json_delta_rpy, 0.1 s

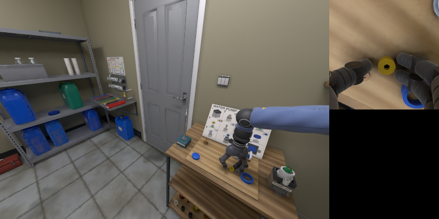R 742 29 32, 1 -2 -100, 52 -85 2, 38, tips 0 -31 177, 15 30 178, -15 29 178. Base. Camera 128 55 640, 70 57 -42, 63 -78 0

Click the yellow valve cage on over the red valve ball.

{"arm": {"position": {"x": 0.7, "y": -0.2, "z": 0.9}, "grip": 0.21, "thumb": {"thumb_x": 0.0, "thumb_y": 4.4, "thumb_z": -0.2}, "index": {"index_x": 0.0, "index_y": -5.1, "index_z": 0.1}, "middle": {"middle_x": 0.0, "middle_y": -4.5, "middle_z": -0.1}}}
